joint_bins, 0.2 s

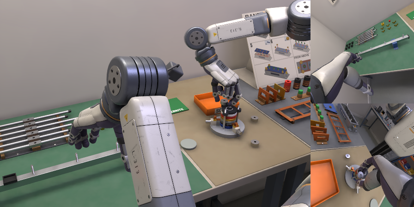R joints 103 11 -113 62 -50 110 33, 534 -97 96, 0 0 -100, -96 -27 0, 29, tips 15 25 125, 24 68 126, 7 69 125, -10 40 66, -22 39 59. L joints 22 77 18 116 80 -97 21, 438 446 241, 0 0 -100, -100 0 0, 96, tips 15 12 123, 21 -106 124, 4 -106 125, -13 -107 122, -28 -104 102. Torso joints 634. Base. Camera -7 771 665, 61 -62 -50, -72 -70 -1

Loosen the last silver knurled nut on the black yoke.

128 145 127 134 155 98 192 77 128 128 128 128 128 128 128 128 128 128 128 128 128 128 128 127 127 129 128 127 127 128 255 128 128 128 128 128 128 128 128 128 128 128 128 128 128 128 129 128 128 128
